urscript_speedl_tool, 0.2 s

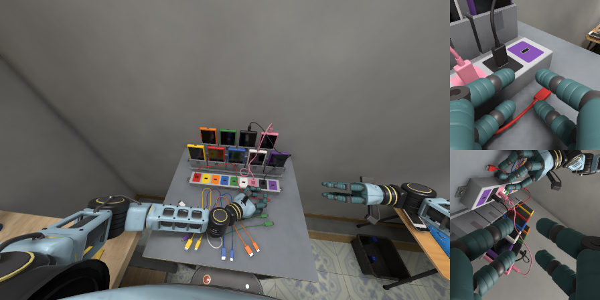R 351 472 238, -96 21 21, -29 -78 -55, 21, tips 19 -19 131, 19 19 131, -19 18 131, -19 -18 131. L 141 583 271, 74 36 57, 61 0 -80, 19, tips 19 17 131, 19 -17 131, -19 -18 131, -19 17 131. Base. Camera 619, 0 75 67, 100 0 0

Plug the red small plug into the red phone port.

speedl(in_tool([0.000, 0.000, 0.000, 0.00, 0.00, 0.00]), a=5) # right
rq_move(208) # right
set_thumb([0.000, 0.000, 0.000]) # right
set_index([0.000, 0.000, 0.000]) # right
set_middle([0.000, 0.000, 0.000]) # right
set_ring([0.000, 0.000, 0.000]) # right
speedl(in_tool([-0.017, -0.001, 0.007, 0.00, 0.00, 0.00]), a=5) # left
rq_move(211) # left
set_thumb([0.000, 0.000, 0.000]) # left
set_index([0.000, 0.000, 0.000]) # left
set_middle([0.000, 0.000, 0.000]) # left
set_ring([0.000, 0.000, 0.000]) # left
set_base([0.000, 0.000, 0.00])
